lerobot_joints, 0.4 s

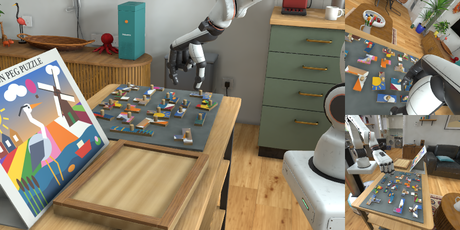R joints 48 -2 121 5 29 -24, 448 -370 883, 1 2 -100, 76 -65 -1, 40, tips 21 22 177, 21 105 178, 9 62 105, -14 57 94, -31 55 85. Torso joints 364. Base. Camera 555 983 1301, -5 -93 -37, -100 4 3
{"j1.pos": 48.3, "j2.pos": -1.7, "j3.pos": 120.6, "j4.pos": 5.0, "j5.pos": 29.2, "j6.pos": -24.3, "grip.pos": 29, "thumb_x.pos": 21.0, "thumb_y.pos": 22.3, "thumb_z.pos": 176.6, "index_x.pos": 21.5, "index_y.pos": 104.7, "index_z.pos": 178.0, "middle_x.pos": 8.6, "middle_y.pos": 61.7, "middle_z.pos": 105.4, "ring_x.pos": -13.8, "ring_y.pos": 57.3, "ring_z.pos": 94.0, "little_x.pos": -30.6, "little_y.pos": 55.2, "little_z.pos": 85.1, "t1.pos": 363.8, "forward.pos": 0.0, "left.pos": 0.0, "turn_left.pos": 0.0}

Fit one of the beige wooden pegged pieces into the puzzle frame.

{"j1.pos": 44.0, "j2.pos": 0.3, "j3.pos": 118.3, "j4.pos": -25.4, "j5.pos": 30.0, "j6.pos": 18.9, "grip.pos": 12, "thumb_x.pos": 20.9, "thumb_y.pos": 38.9, "thumb_z.pos": 176.6, "index_x.pos": 21.6, "index_y.pos": 86.0, "index_z.pos": 178.2, "middle_x.pos": 8.5, "middle_y.pos": 61.6, "middle_z.pos": 105.8, "ring_x.pos": -14.1, "ring_y.pos": 57.5, "ring_z.pos": 93.8, "little_x.pos": -30.5, "little_y.pos": 54.8, "little_z.pos": 85.5, "t1.pos": 363.8, "forward.pos": 0.0, "left.pos": 0.0, "turn_left.pos": 0.0}
